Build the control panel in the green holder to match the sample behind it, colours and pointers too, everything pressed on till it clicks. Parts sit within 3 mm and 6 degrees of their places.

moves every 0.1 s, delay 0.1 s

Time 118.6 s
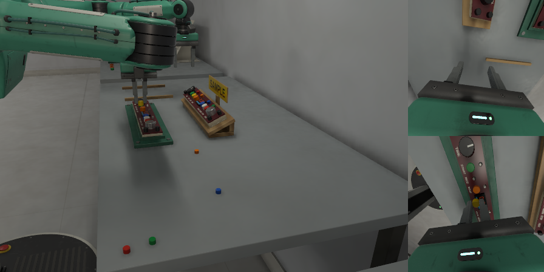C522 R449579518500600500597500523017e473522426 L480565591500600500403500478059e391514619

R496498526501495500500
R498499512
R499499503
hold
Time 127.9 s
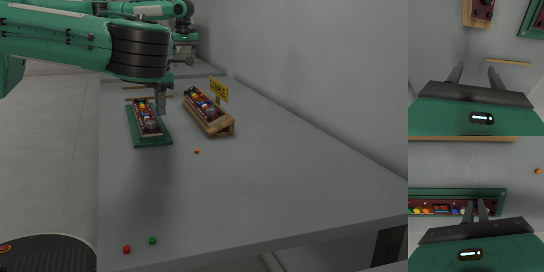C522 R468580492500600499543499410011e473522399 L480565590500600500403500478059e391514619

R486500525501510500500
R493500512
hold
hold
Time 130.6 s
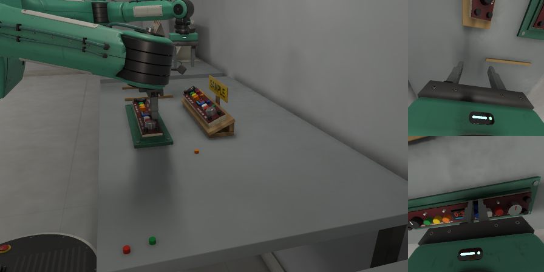C522 R462588503500600500528500404011e473528411 L480565590500600500403500478059e391514619

R499500499500500499506
R499500499500500500500
hold
R500497499
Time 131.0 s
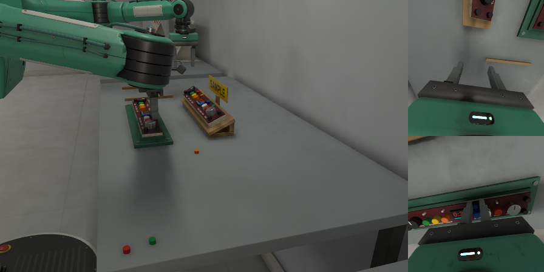C522 R462588503500600500528500404017e473528411 L480565591500600500403500478059e391514619

R500484499
R501471497
R506476489
R513491480500500500513
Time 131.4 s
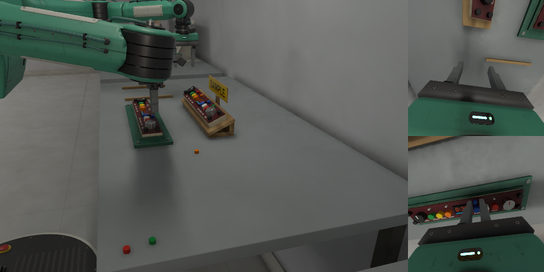C522 R462581503500600500528500404017e474525411 L480565591500600500403500478059e391513619

R521499469
R527500461
R529500457
R529500457e492495460
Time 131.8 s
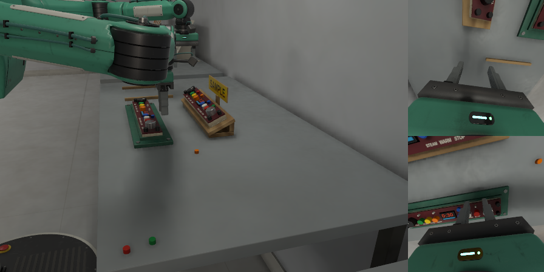C522 R473580489500600500528500404030e473523398 L480565590500600500403500478059e391514619

R530500456e491493462
R531500456
R531501456
R530502457
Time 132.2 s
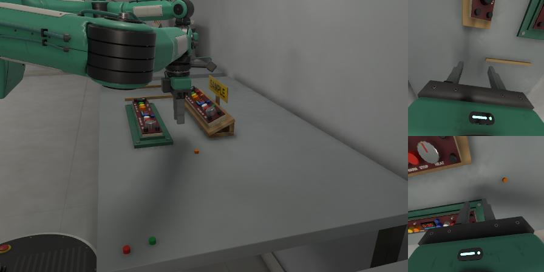C522 R486581471500600500528500404030e469521381 L480565590500600500403500478059e391514619

R527510460
R524518466
R515522478500499499500
R507520489
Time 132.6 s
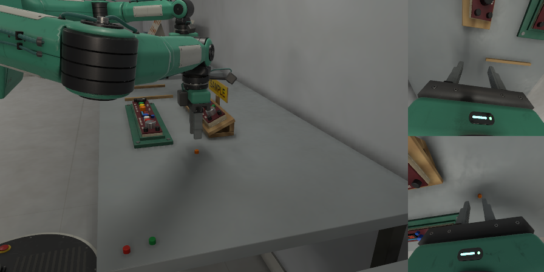C522 R497586456500600500528500404030e464522370 L480565590500600500403500478059e391514619

R501513496
hold
hold
hold
hold
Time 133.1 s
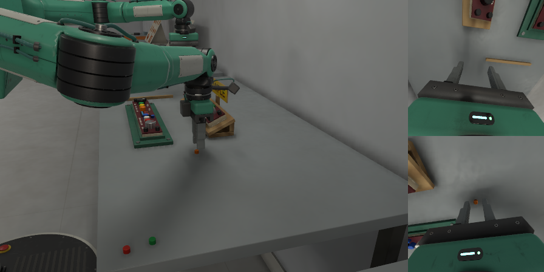C522 R498591454501600500529500404030e463524368 L480565590500600500403500478059e391514619

hold
R499499501
hold
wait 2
R500504500
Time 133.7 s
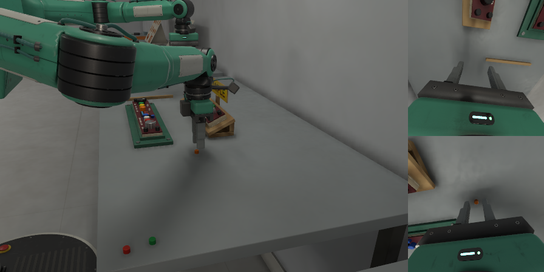C522 R498591454501600500529500404030e463524368 L480565590500600500403500478059e391514619

R500508500500500500494
R499510500
R499508500
R499505500
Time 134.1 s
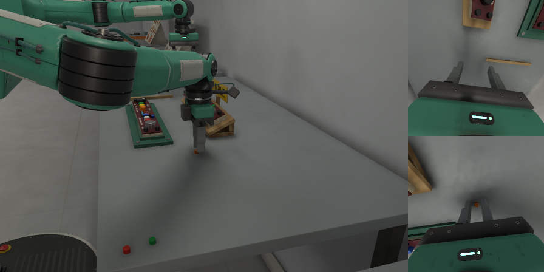C522 R499594455501600500529500404024e463525369 L480565590500600500403500478059e391514619

hold
hold
R499499499501500500496
hold
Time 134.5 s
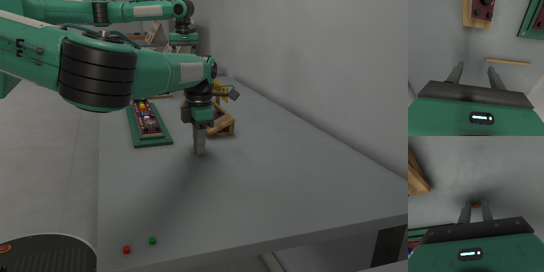C522 R499595455501600500529500404024e463526369 L480565590500600500403500478059e391514619

hold
hold
R499499500500500500480
hold
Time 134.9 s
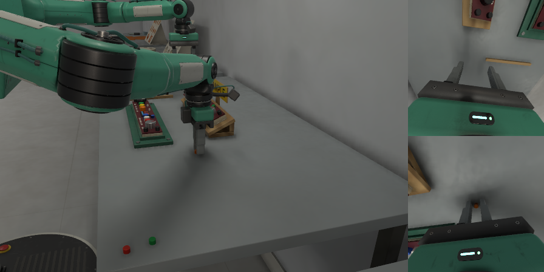C522 R499595454501600501529501404011e463526369 L480565590500600500403500478059e391514619

hold
hold
R499493500
R499482500
R495472507e505487506
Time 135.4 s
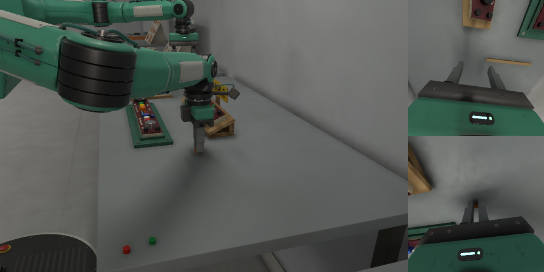C522 R499593455501600501529501404011e463526369 L480565590500600500403500478059e391514619

R488466518
R481470531499501500500
R475482541
R472493545
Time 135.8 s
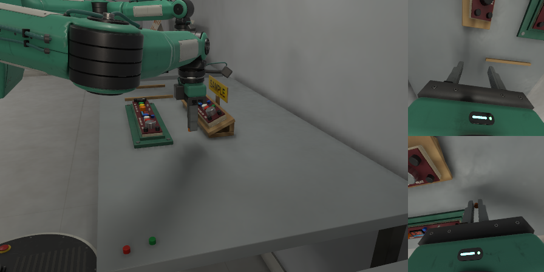C522 R493581464501600500528500404011e466520373 L480565590500600500403500478059e391513619

R471498546
R471499545
R471499546e511501543
R471499546
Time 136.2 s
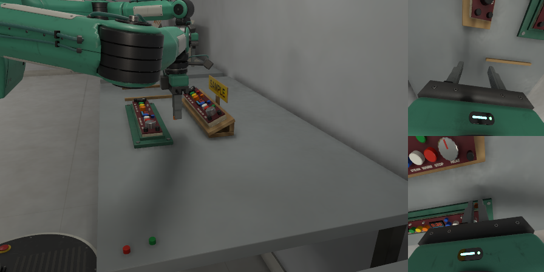C522 R481580484501600500528500404011e471522389 L480565590500600500403500478059e391513619

R472499546
R471499546
R471498546
R472499545
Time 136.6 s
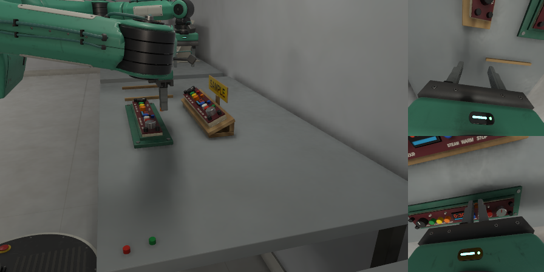C522 R468580503501600500528499404011e474523408 L480565591500600500403500478059e391513619

R472499544
R476500537
R481500528501500501500
R489500516
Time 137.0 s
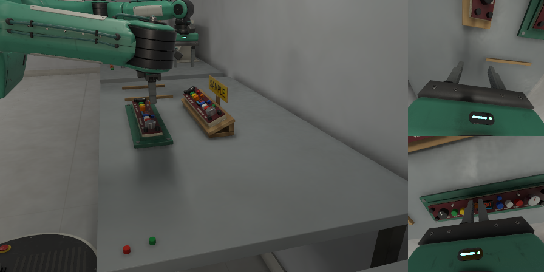C522 R458581521501600499528499404011e473524428 L480565591500600500403500478059e391513619

hold
R498499500
hold
hold
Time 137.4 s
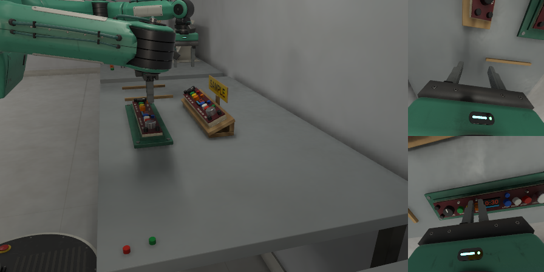C522 R456581524500600500528500404011e472525432 L480565590500600500403500478059e391513619

hold
hold
R500499498
hold
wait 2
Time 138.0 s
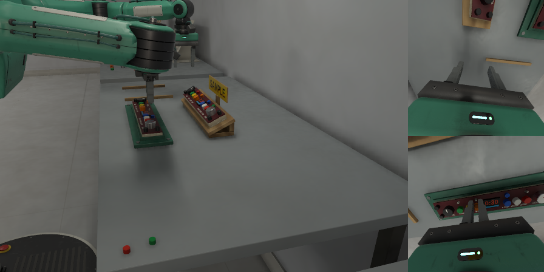C522 R456581524500600500528500404011e472525432 L480565591500600500403500478059e391513619

R499505500
R499510500
R499513500
R500512499
R500512499500500499500
